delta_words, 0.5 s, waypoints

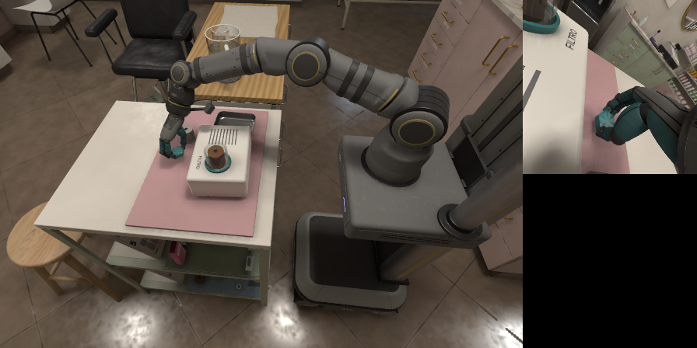R -249 574 512, 0 100 0, -62 0 -79, 26, tips 12 21 104, 20 58 105, 6 60 105. Base. Camera 619, -1 80 60, 100 1 0

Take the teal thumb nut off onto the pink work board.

R right 1 down 18 near 1 close 14t501514496i499493499m500492498 B500500500
